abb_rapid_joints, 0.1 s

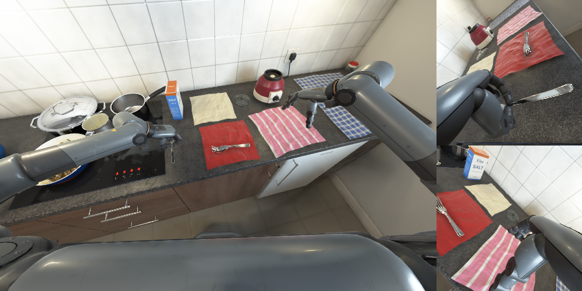R joints 8 71 -2 122 72 -68 10, 535 -321 1119, -1 1 -100, 90 43 0, 96, tips 17 -13 122, 29 106 123, 6 107 125, -18 107 121. L joints 34 74 -56 116 75 -38 -9, 523 196 957, 1 0 -100, -57 82 -1, 0, tips 17 -36 107, 25 -53 109, 6 -45 65, -13 -41 58. Torso joints 775. Base. Head -2 55. Camera 122 -2 1519, 57 -2 -82, -3 -100 0
T_ROB_R: MoveAbsJ [7.8,71.3,-2.3,122.3,71.6,-67.9,9.6], vmax, fine, tool0;
T_ROB_R: g_MoveTo 96.0;
T_ROB_R: Set_thumb [16.9,-12.8,121.9];
T_ROB_R: Set_index [29.1,106.0,123.5];
T_ROB_R: Set_middle [5.6,107.0,124.6];
T_ROB_R: Set_ring [-18.0,106.8,121.1];
T_ROB_L: MoveAbsJ [33.8,73.5,-55.8,116.0,74.5,-37.9,-8.7], vmax, fine, tool0;
T_ROB_L: g_MoveTo 0.0;
T_ROB_L: Set_thumb [16.9,-36.0,106.9];
T_ROB_L: Set_index [24.5,-53.3,108.6];
T_ROB_L: Set_middle [5.6,-44.7,65.0];
T_ROB_L: Set_ring [-13.4,-41.1,58.4];
Set_torso [775.4];
Set_base [0.0,0.0,0.0];
Set_head [-1.9,55.1];

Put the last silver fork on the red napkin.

T_ROB_R: Set_thumb [16.8,-12.7,121.9];
T_ROB_R: Set_index [29.1,105.9,123.5];
T_ROB_L: MoveAbsJ [31.4,71.4,-55.5,118.4,59.7,-38.8,9.0], vmax, fine, tool0;
T_ROB_L: Set_thumb [18.0,-39.3,105.5];
T_ROB_L: Set_index [24.6,-49.9,106.9];
T_ROB_L: Set_middle [5.6,-44.7,64.9];
T_ROB_L: Set_ring [-13.2,-41.2,58.4];
Set_base [-0.1,0.0,0.0];
